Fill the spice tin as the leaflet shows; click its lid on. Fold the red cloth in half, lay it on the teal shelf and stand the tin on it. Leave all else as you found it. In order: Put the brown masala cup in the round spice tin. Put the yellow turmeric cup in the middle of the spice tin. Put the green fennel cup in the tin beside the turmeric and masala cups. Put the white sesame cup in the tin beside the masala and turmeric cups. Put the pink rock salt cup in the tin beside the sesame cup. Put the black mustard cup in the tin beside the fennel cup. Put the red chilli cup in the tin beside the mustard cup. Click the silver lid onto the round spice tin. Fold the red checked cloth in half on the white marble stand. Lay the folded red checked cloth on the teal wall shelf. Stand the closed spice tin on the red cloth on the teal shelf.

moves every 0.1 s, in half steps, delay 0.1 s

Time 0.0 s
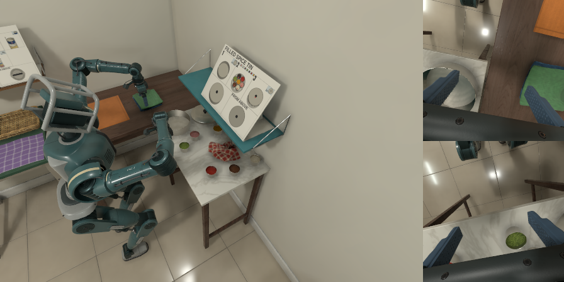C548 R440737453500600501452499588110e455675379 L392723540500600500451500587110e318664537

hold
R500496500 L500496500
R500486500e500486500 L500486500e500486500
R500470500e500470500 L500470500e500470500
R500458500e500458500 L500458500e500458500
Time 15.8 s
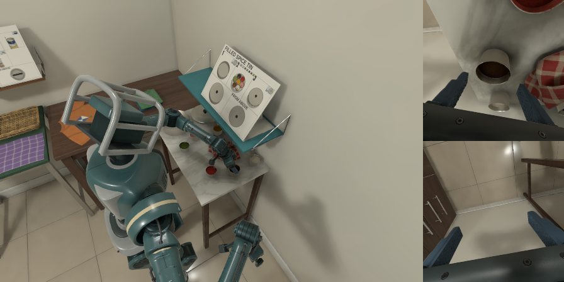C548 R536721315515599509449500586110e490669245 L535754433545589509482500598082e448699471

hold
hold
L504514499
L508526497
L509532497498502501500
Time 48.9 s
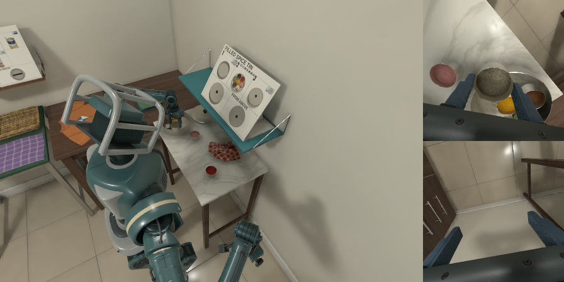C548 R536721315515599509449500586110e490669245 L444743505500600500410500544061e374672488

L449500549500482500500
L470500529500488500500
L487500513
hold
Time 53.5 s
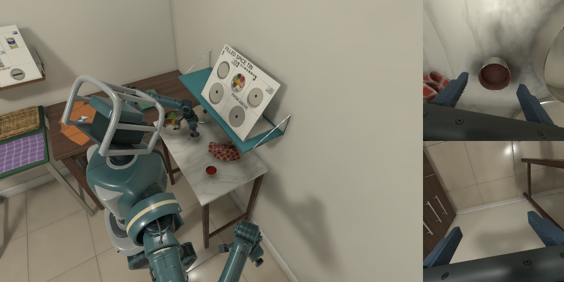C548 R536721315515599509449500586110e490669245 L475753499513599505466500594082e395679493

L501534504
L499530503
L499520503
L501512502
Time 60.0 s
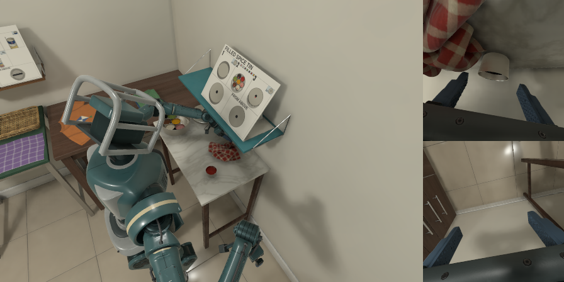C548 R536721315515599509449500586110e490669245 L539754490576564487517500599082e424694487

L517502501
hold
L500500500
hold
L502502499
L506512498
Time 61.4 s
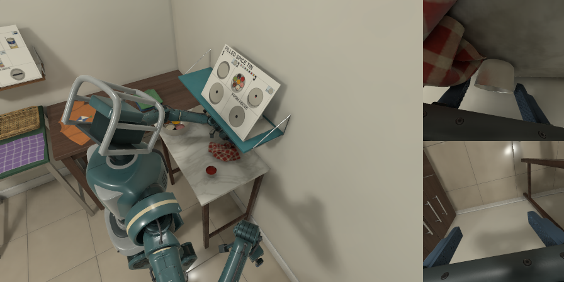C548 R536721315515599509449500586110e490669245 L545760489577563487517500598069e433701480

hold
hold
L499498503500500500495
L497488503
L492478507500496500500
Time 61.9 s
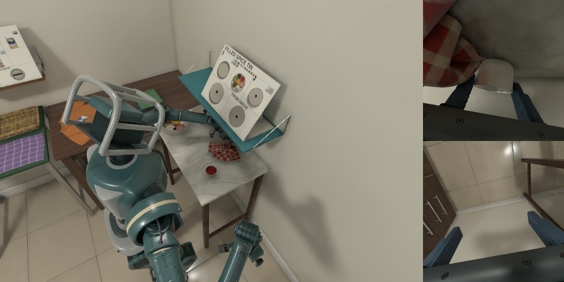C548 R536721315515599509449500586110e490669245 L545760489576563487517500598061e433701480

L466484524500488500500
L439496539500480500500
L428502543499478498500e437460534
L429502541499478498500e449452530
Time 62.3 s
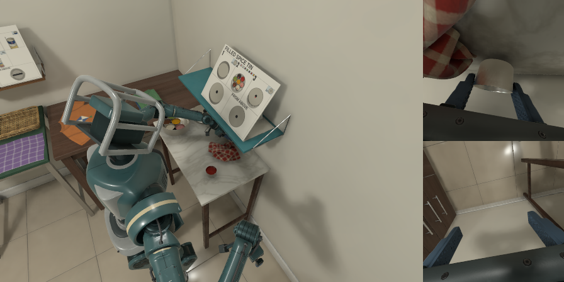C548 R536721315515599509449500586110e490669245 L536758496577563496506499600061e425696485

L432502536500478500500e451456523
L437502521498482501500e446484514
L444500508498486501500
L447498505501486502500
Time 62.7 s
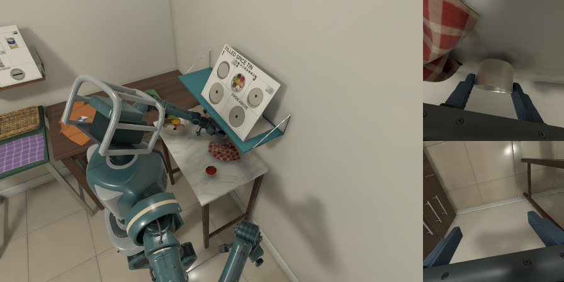C548 R536721315515599509449500586110e490669245 L521759502577563507491500600061e414688490

L447498505500486500500
L434496499500484500500
L407494487500478500500
L390490480500476500500
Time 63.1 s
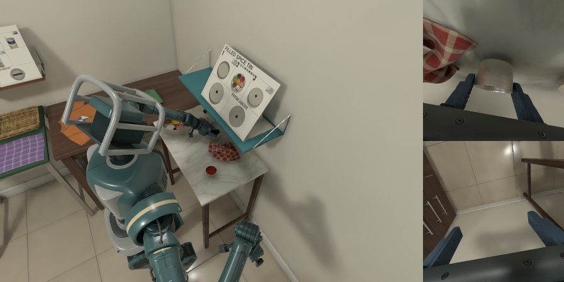C548 R536721315515599509449500586110e490669245 L508758502576563516479500598061e399693490

L385488477500476500500
L387488477501476502500
L388490474501476502500
L399496477500478500500
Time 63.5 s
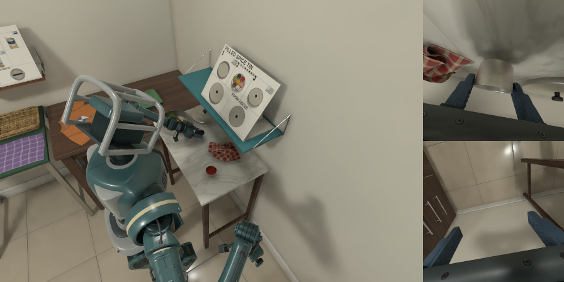C548 R536721315515599509449500586110e490669245 L482756498571563531461499592061e377689487

L422508482500482500500
L447520488500488500500
L473528496500494500500
L491524499
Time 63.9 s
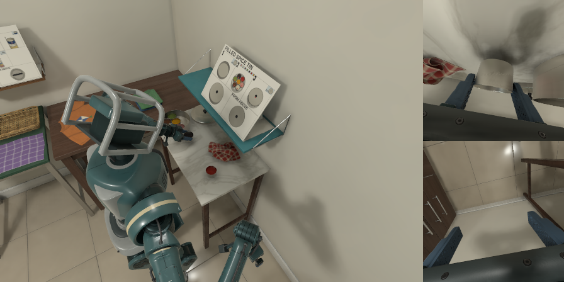C548 R536721315515599509449500586110e490669245 L467758494567563539450499587061e369680485

hold
hold
hold
L500504500
L500506500
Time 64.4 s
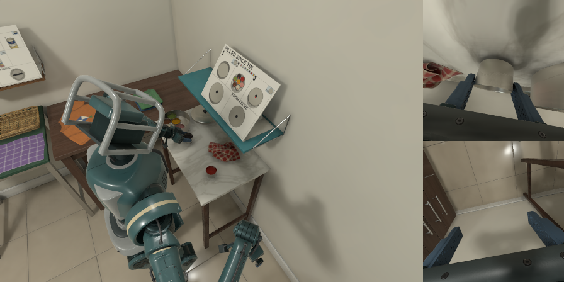C548 R536721315515599509449500586110e490669245 L467760494567563539450499587061e369682485

hold
L500500500500500500521
L500500500
hold
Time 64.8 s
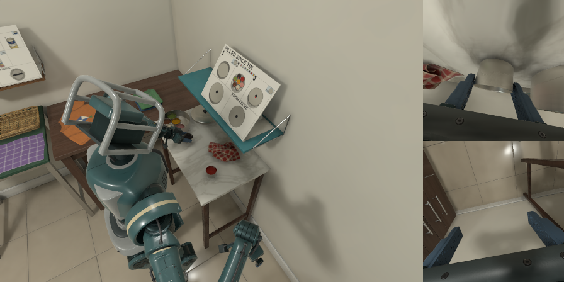C548 R536721315515599509449500586110e490669245 L467761494567563539450499587065e369682485

hold
hold
L501498502496498506500
L499496503492496513500
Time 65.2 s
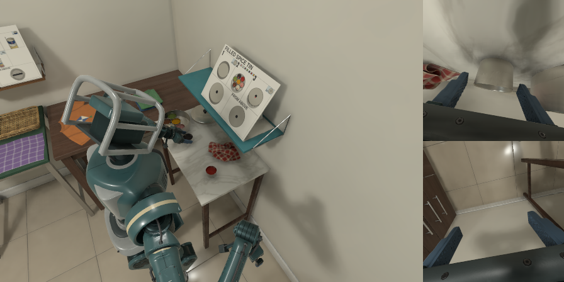C548 R536721315515599509449500586110e490669245 L467761494567563539450499587082e369682485

L498492501484492522500
L498490501478490529500
L497486499474488536500
L497486497470488542500e529510511
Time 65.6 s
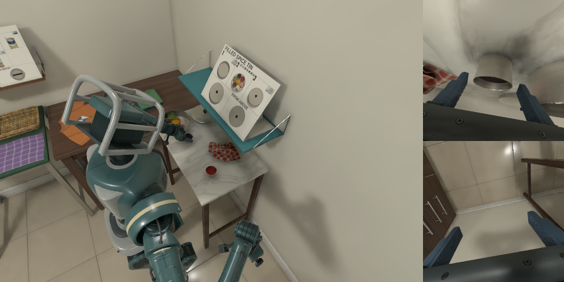C548 R536721315515599509449500586110e490669245 L466759495554576535446501584082e371681486

L496484493466488543500e542516513
L496484493468488542500
L494486494470490537500
L496490493479492526500
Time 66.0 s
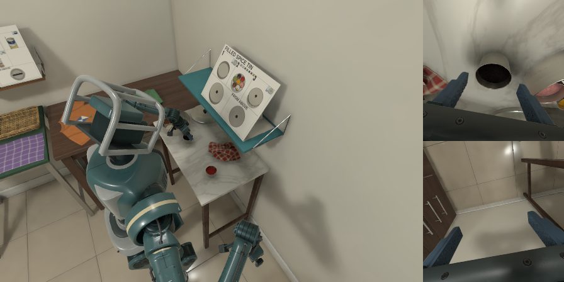C548 R536721315515599509449500586110e490669245 L465756494524595518438501579082e379684488

L499492496489494516500
hold
L498500501
hold
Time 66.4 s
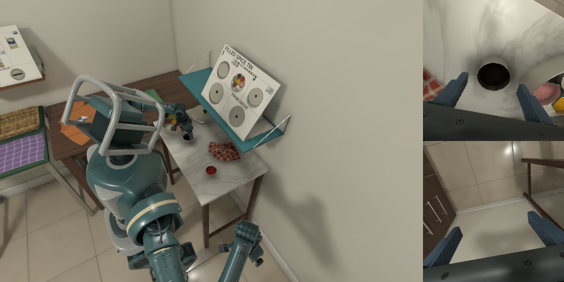C548 R536721315515599509449500586110e490669245 L465754493510599509435500576082e384687489

hold
L500514500
L499528498
L501534497
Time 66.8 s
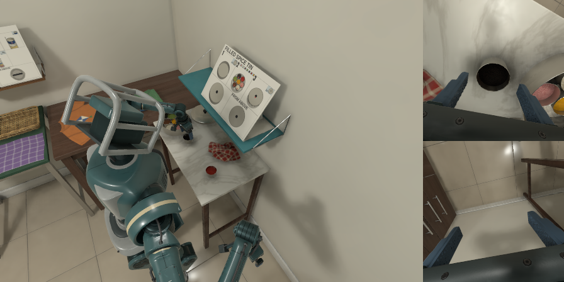C548 R536721315515599509449500586110e490669245 L465755493510599509435500576082e384688489

L501530497
L502520499
L500510500
L500504500
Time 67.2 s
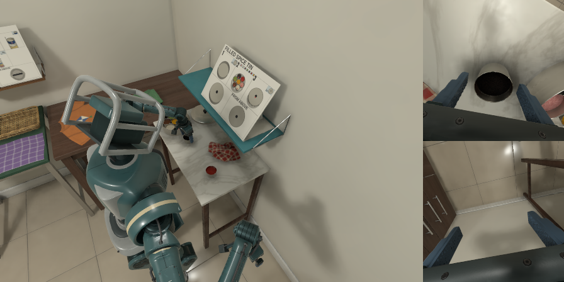C548 R536721315515599509449500586110e490669245 L465761493510599509435500576082e385690489

hold
hold
L500500500499500498475
hold
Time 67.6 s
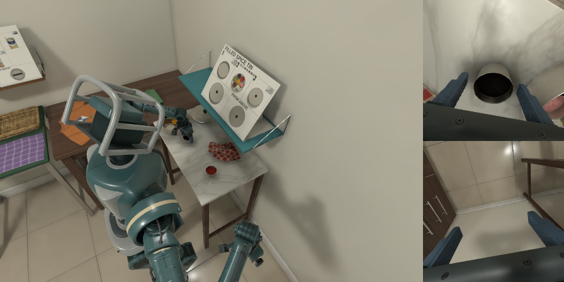C548 R536721315515599509449500586110e490669245 L465762493510599509435500576082e385690489

hold
hold
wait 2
L500498500500500500495
L500488500
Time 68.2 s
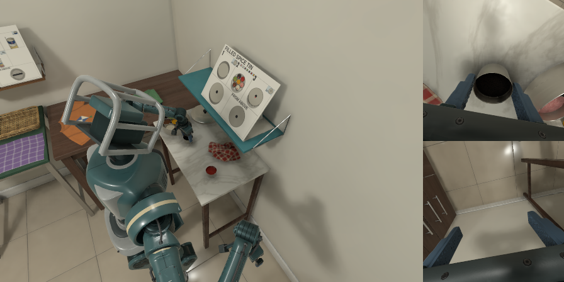C548 R536721315515599509449500586110e490669245 L465762493511599509435501576061e385690489

L500472500
L497450499
L491434503
L468438519
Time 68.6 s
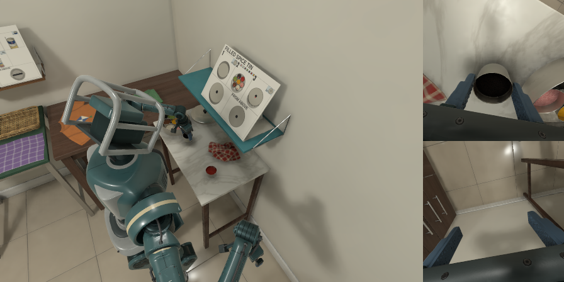C548 R536721315515599509449500586110e490669245 L465756493511599509435500576061e384688489

L443450538
L423466553
L420478558
L436486560503500501500
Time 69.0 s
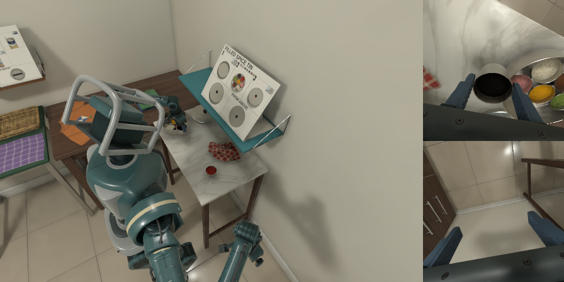C548 R536721315515599509449500586110e490669245 L454745500511599509435501576061e373677487

L458492556
L479498564
L497500573
L512502591
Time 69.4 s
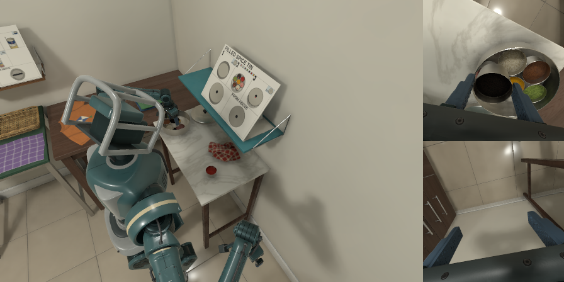C548 R536721315515599509449500586110e490669245 L444743513511599509435500576061e368670485

L519502601
L520502599
L518500585
L512500559e541518509
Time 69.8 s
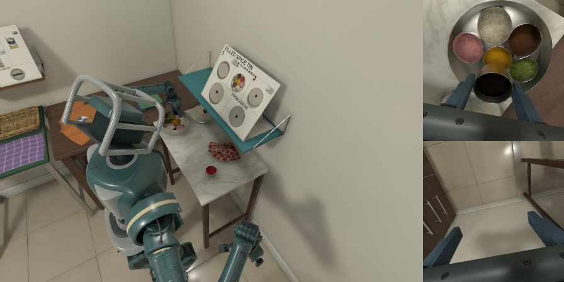C548 R536721315515599509449500586110e490669245 L447743533511599508435501576061e377680489

L508500535
L503500516
hold
hold
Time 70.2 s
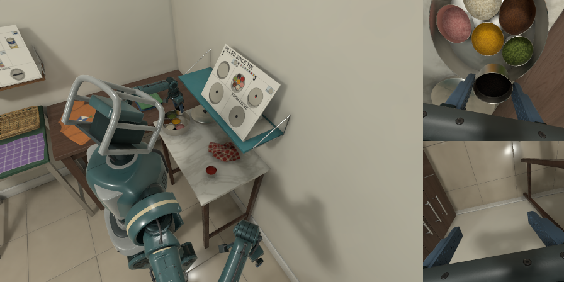C548 R536721315515599509449500586110e490669245 L449744542511599509435500576061e384683490

hold
L508508497
L511518494
L509524495
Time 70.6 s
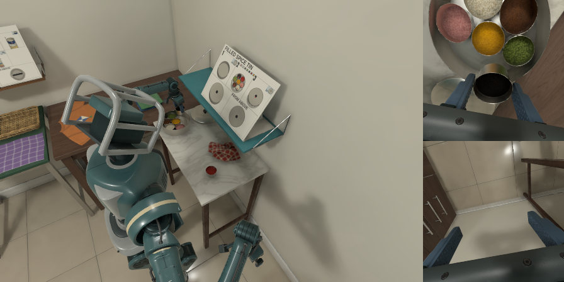C548 R536721315515599509449500586110e490669245 L450745542511599509435500576061e384683490

L502524499
L500514500
hold
hold
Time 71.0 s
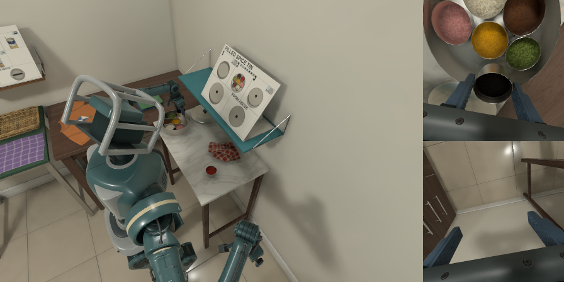C548 R536721315515599509449500586110e490669245 L451749541511599509435500576061e385685490

L500500500
hold
L500502500
L500504500
L500508500
L500510500
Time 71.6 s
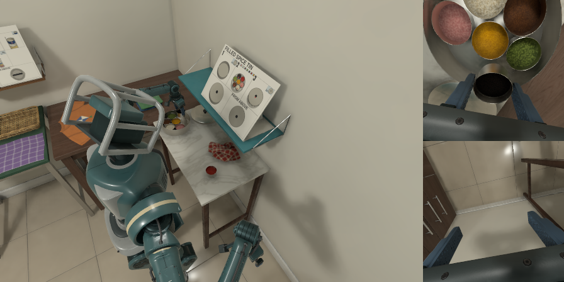C548 R536721315515599509449500586110e490669245 L451749541511599509435500576061e386685490

L500510500
L500510500
L500510500
L500510500
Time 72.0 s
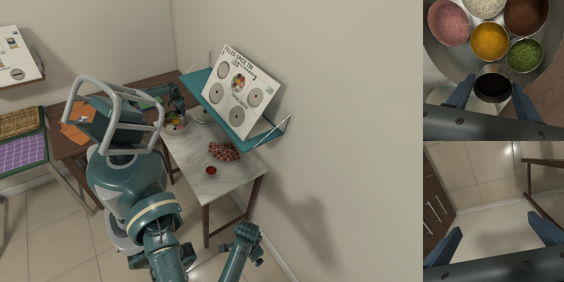C548 R536721315515599509449500586110e490669245 L451751541511599509435500576061e386686490

L500510500
L500510500
L500510500
L500510500
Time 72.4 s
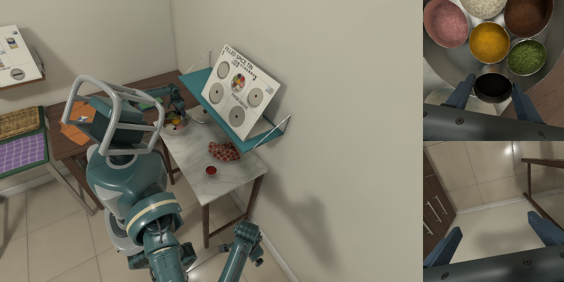C548 R536721315515599509449500586110e490669245 L451754541511599509435500576061e386686490

L500510500
L500510500
L498510501
L498510501
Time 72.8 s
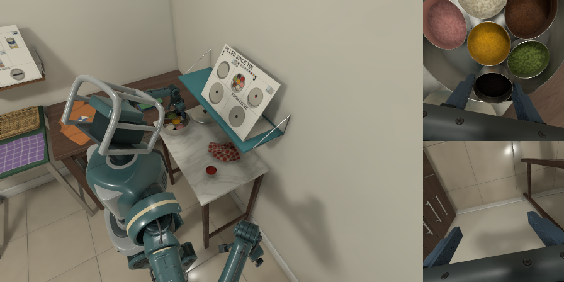C548 R536721315515599509449500586110e490669245 L451756541511599509435500576061e387687490

L500510500
L502510499
L500510500
L500508500
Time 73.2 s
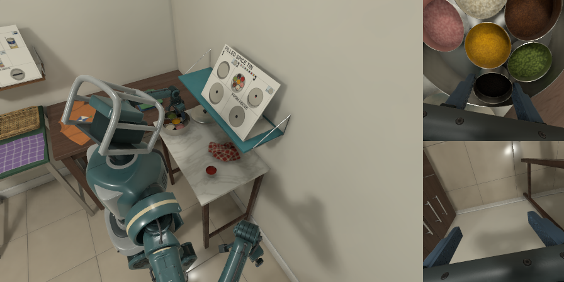C548 R536721315515599509449500586110e490669245 L451758541511599509435500576061e387688490

L499506498
L499506498
hold
hold
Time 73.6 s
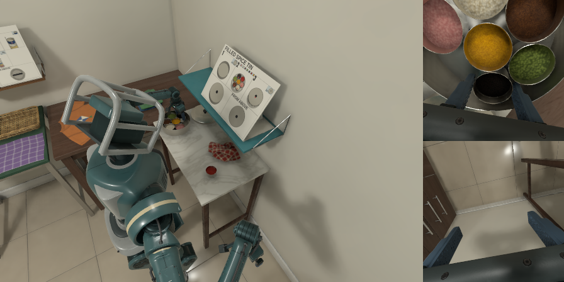C548 R536721315515599509449500586110e490669245 L451760541511599509435500576061e387689490

hold
L497504503
L493506504
L495506504
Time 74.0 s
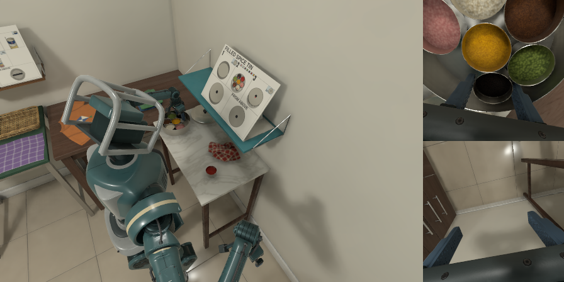C548 R536721315515599509449500586110e490669245 L450761542511599509435500576061e388689490

L496504501500500500510
L500504500500500500506
hold
hold
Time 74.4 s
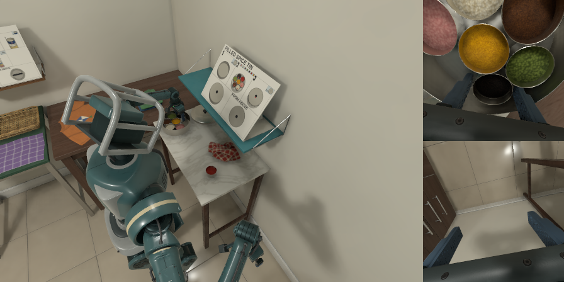C548 R536721315515599509449500586110e490669245 L450762542511599509435501576067e387689489

L500496500
L500486500
L501472502
L500450500
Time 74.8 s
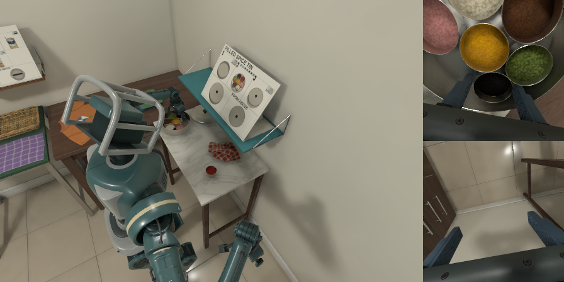C548 R536721315515599509449500586110e490669245 L450760542511599509435500576067e387689489

L504436492500502500516
L520448464500506500500
L537474428499512503500
L547494406499516503500
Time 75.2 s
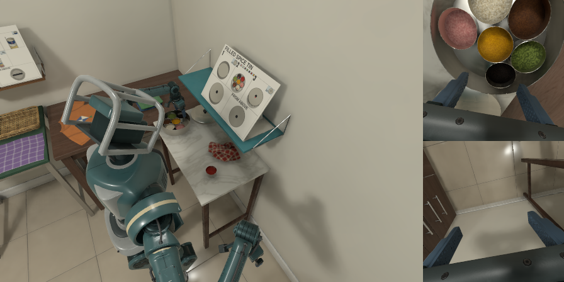C548 R536721315515599509449500586110e490669245 L453748536511599509438500578083e384685490

L550504397499520503500
L553506394498520501500
L553506394498518501500e518510502
L553506394497518503500e528516503
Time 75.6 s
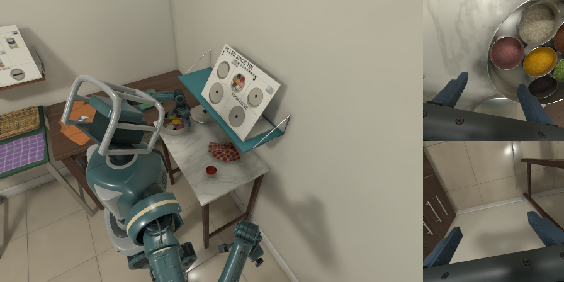C548 R536721315515599509449500586110e490669245 L463749514511599507449499586083e384685490

L553504394497520503500e537522502
L554506396498520501500e542526501
L553506394498518501500e548530499
L551506394499518503500e556534496
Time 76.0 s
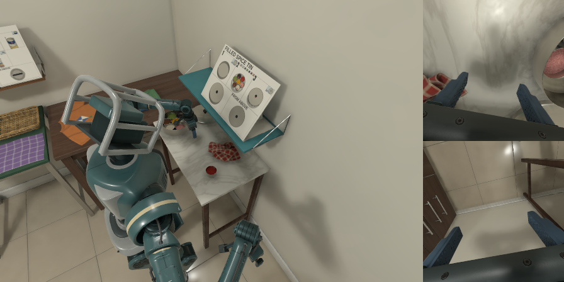C548 R536721315515599509449500586110e490669245 L474750491510599505462499593083e392690490

L551506394499520503500e565534493
L553504394496520501500e570532489
L551504394496518501500
L553506394499518503500
